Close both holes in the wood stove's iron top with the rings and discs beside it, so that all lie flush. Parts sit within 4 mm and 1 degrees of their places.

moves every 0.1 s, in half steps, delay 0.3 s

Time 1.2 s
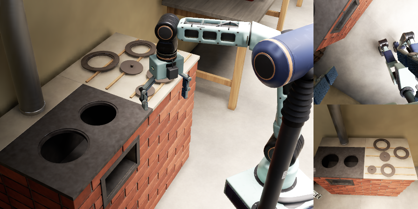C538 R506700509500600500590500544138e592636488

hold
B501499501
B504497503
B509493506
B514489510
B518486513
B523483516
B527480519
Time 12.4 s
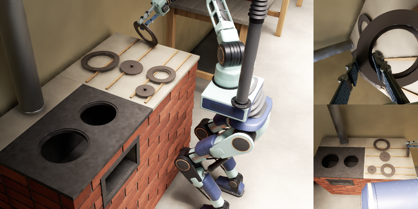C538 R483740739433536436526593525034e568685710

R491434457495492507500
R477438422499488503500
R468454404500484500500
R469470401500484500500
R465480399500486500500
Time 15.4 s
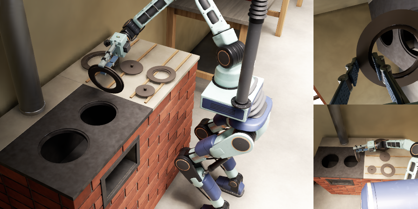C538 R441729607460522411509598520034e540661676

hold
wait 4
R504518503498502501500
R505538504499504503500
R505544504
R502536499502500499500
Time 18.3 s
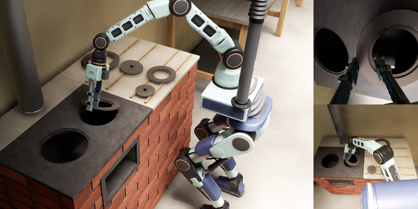C538 R430762580484594470539534586034e520664619

R500498500498500501500
hold
hold
R494504489496500502505
R490512476
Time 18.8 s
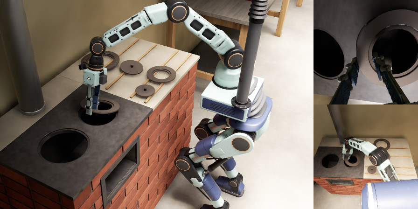C538 R429764580487596475540529587034e519665617

R488520472
R492524480
R497526490498500501500
R502530499500500500507
R502526504
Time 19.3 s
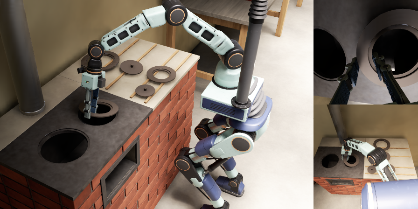C538 R427768576487596475540529587035e516669615

R500522504498500501510
R501512502498500501509
hold
hold
hold
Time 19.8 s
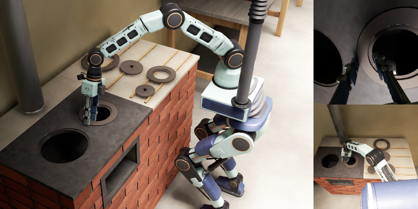C538 R427775575486596474539529587045e514671615

hold
hold
hold
R500502500
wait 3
R502480504
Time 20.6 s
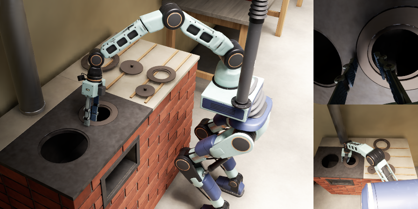C538 R427775575486595474539530587045e514671615

R506458512502500499500
R513438534504500500500
R520432552506500499491
R528436571510500497500
R534448584512500498500
R537462589512502498500
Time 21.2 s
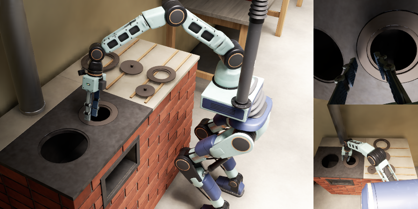C538 R429766580486596476539528588045e520664617

R537470593512502498500
R536480596514500497500
R539484597512500496500
R540488599512500496500
R537490598512500498500
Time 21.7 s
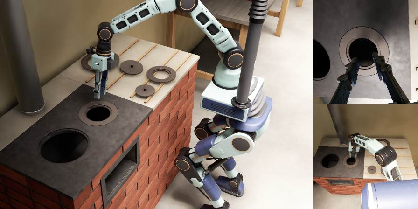C538 R438754603487598486540518590036e531653624

R538494600512500498500
R540496599510500497500
R540500599508500498500
R536504596508502498500
R537506598508502498500
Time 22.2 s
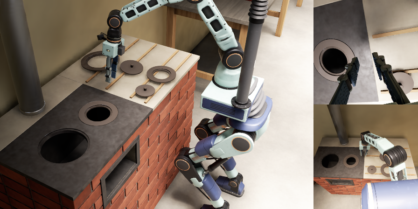C538 R449751630488599497541508591036e539647630

R537508598508500498500
R539512597508500498500
R537514593506500499500
R536516592506500499500
R534518584
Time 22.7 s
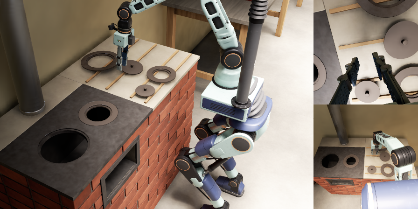C538 R459753657489599503541501591036e544644637

R525518561
R516514544
R508506520
R504502507
R500500500
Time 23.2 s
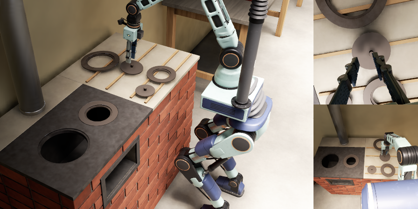C538 R468757678490599506541499591036e545645642

hold
hold
hold
R502520499
R502538499499500503500
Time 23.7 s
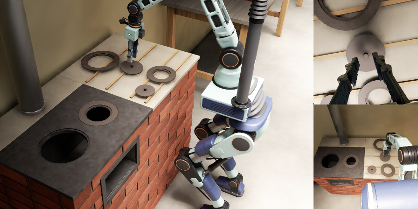C538 R469758679490599507541498591036e545645643

R500546500
R499540503
R496530502
R498520501
R498508501
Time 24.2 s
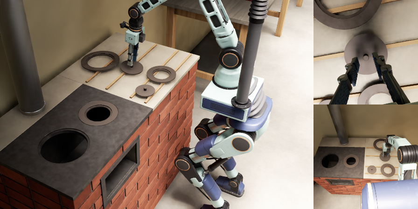C538 R469765679489599506541499591036e542647644

R500504500
hold
R500500500500500500464
hold
hold
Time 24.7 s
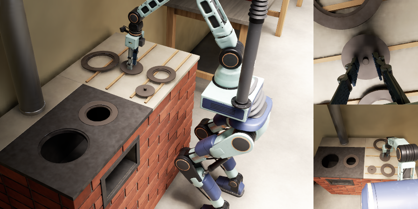C538 R468769680489599506541499591036e540648645

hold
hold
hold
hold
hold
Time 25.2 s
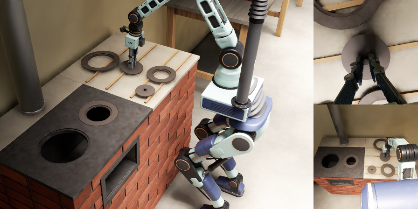C538 R468769680489599506541499591015e540648645

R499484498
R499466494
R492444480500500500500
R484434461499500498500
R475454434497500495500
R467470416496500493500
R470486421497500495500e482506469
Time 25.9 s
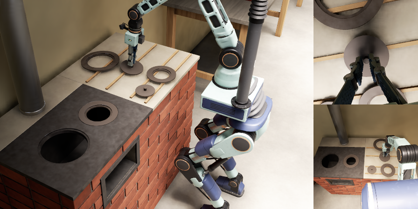C538 R467761677489599506541499591016e544645642

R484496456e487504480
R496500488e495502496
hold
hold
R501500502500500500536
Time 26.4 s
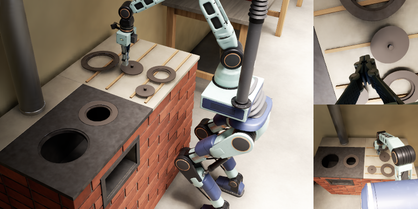C538 R461755660493600504541499591000e542646636

R508504516
R516508530
R518510540501500502500
R520512544502500504500
R523514544
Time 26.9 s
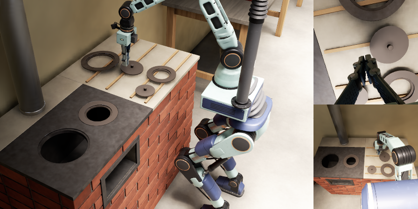C538 R462756663493600504541499591014e543645637

R520518544502500504500
R516526539502500504500
R513530534502500504500
R507536521
R500536509
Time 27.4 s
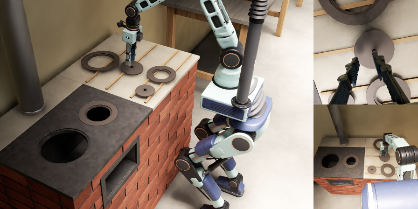C538 R468760675490599505541499591036e544645641

R497528504
R498520501
R500510500
hold
hold
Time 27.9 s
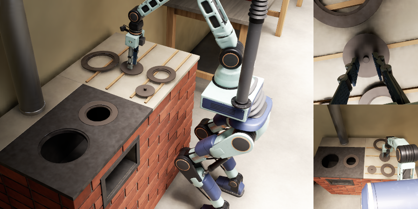C538 R469768679489599506541499591036e541647644

R500500500500500500464
hold
hold
hold
hold
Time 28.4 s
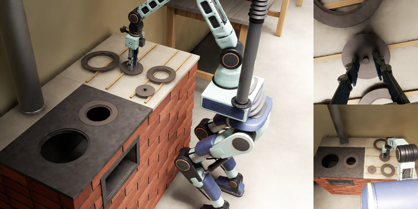C538 R469769679489599506541499591028e540647644

hold
hold
hold
R499482498
R497466495
R490446480500500500500
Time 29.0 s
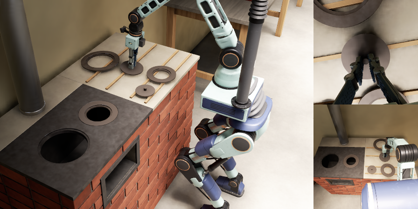C538 R469769679489599506541499591015e540647644

R484436461499500498500
R473442435498500496500
R467458416498500496500
R463476407497500495500
R461486403
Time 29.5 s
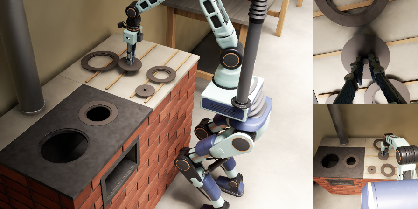C538 R465757670491599505541499591015e544645639

R462496405496500497500
R463498402496500497500
R464502404498500496500
R461504403496500497500
R462508405496500497500
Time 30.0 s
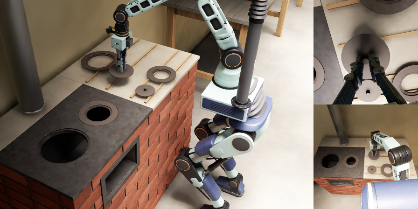C538 R455755644496600503542499591015e538648632

R463510402
R464510404499498498500
R463512407
R461516408497500499500
R464516408
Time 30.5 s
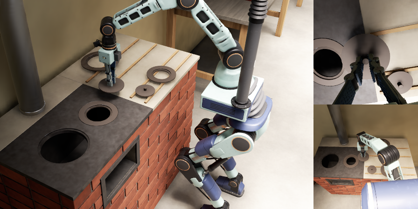C538 R445758618499600501541499591015e528656623

R468514417
R474514428
R480512448
R486506464
R493500483
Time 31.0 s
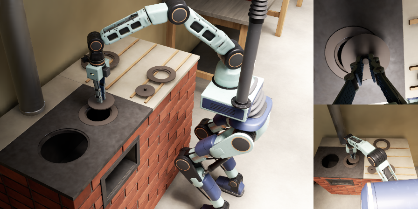C538 R436764594500600500541500591015e518667613

hold
hold
hold
hold
hold
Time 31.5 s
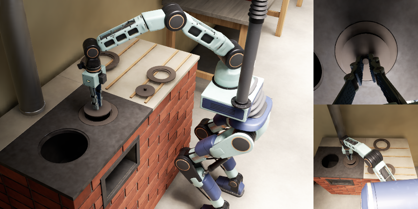C538 R434765590500600500541500591015e516670610

hold
R501492502
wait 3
R500512500499500498500
R502528499
R502530499
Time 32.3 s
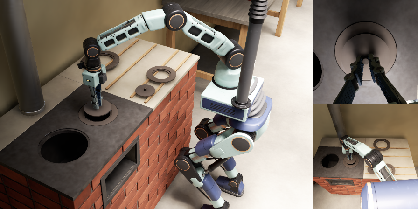C538 R434765590500600500541500591015e516670611

R502518499500500500500
R500512500
R500512500
hold
R501500502500500500519
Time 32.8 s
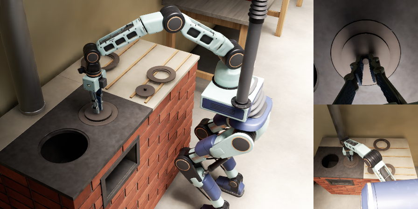C538 R434772590501600500541500591015e514673610

R501500502
hold
hold
hold
hold
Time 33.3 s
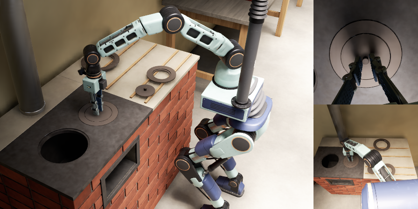C538 R434773590501600500541500591032e514673610

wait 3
R499478503
R497456508
R495434525501500502500
R490428546501502502517
R485432571502502504500
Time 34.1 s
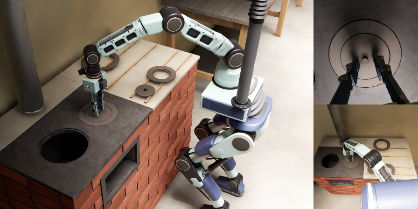C538 R434770590501600500541500591034e515672611

R483450588503502505500
R481468598503502505500
R479480603502502504500
R477490604502502504500
R477496604502502504500
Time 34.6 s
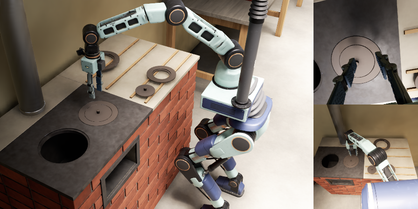C538 R430754607497600501543500591051e518666619

R477502604503502505500
R477508604
R477510604502500504500
R477512604502502504500
R478516601502502504500
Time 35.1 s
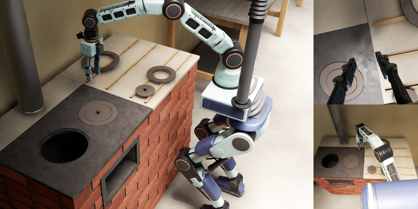C538 R424752635494600503544500590051e515668631

R479520599
R479524599502500504500
R481526589
R486522568
R490518546
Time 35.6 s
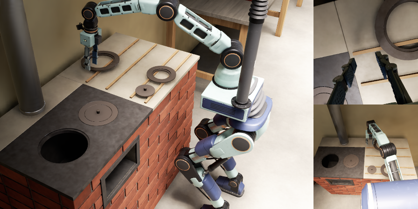C538 R418757663492600504545501589051e509677644

R495508521
R498502505
hold
R500500500
hold
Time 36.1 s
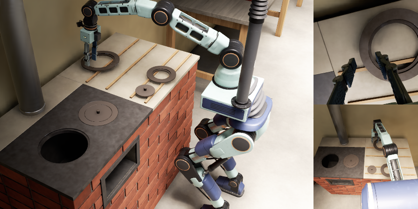C538 R416761677491599504545501589051e507684650

hold
R502520499
R502540499
R500546500
R498540501
R498532501
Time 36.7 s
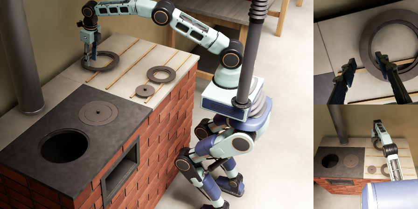C538 R416764677491599504545500589051e507685650

R498522501
hold
R500502500
R500500500500500500460
R500500500502500499460
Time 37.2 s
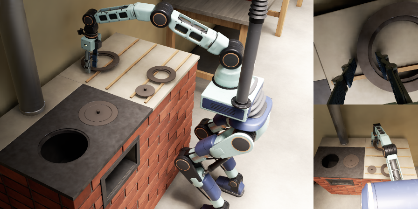C538 R416773677491599504545500589051e505687650

R500500500502500499460
R499500498500500500460
R500500500498500501490
R500500500500500500490
R500500500500500500490
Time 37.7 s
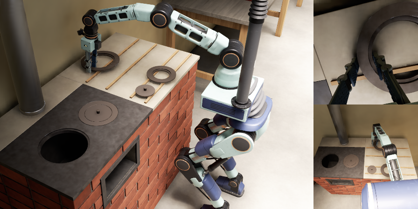C538 R416773677491599505545500589035e505687650

hold
hold
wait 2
R501490502493500504500
R502478504486500507500
R504462507477500512500
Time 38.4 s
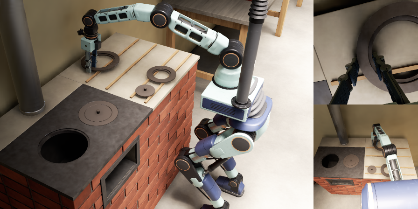C538 R416773677491599505545499589035e505687649

R505450509472500515500
R506444515469500518500
R506440520469500518500
R508440525468502517500
R508442529466504518500
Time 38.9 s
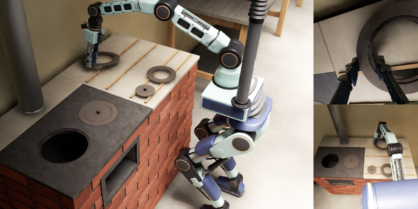C538 R417763679480597483544524587035e512681660

R509446534467506519500
R509448536467506519500
R513452538469508518500
R515454542467508519500
R519458544467508519500
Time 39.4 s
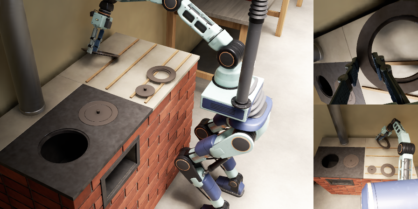C538 R419749687463582456540556572035e521680676

R519462546469508518500
R522466547469508518500
R525468548470508520500
R528472551468508521500
R530476550468506521500
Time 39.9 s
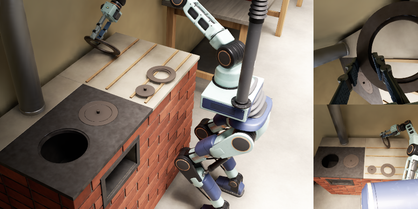C538 R424738699447558438532581549035e531684691

R532480549470504520500
R534482548470504520500
R531470538473504518500
R526452520481500515500
R517430476490492507500e505472493
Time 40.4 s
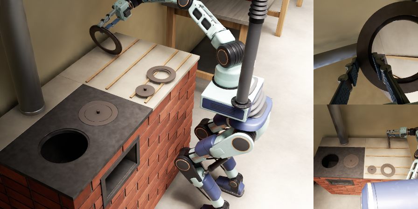C538 R432732713434525429515597520035e541696704

R508424433497486504500
R502434400500482500500
R505452392500482500500
R505466389500484500500
R505472387500484500500
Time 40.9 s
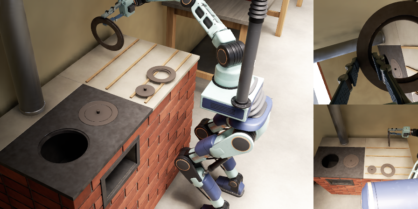C538 R436718703439514422508599512035e544688702

R506478386500486500500
R506482386500486500500
R507486388499488498500
R505488389500488500500
R506490386500488500500
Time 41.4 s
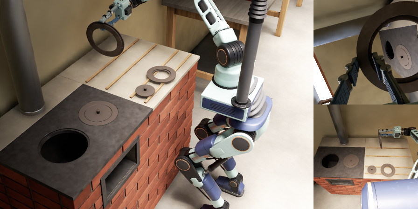C538 R437712673450514415507599512035e546673693

R505492389502490499500
R506496391502490499500
R505498389500490500500
R505504389499492498500
R506506393499494498500
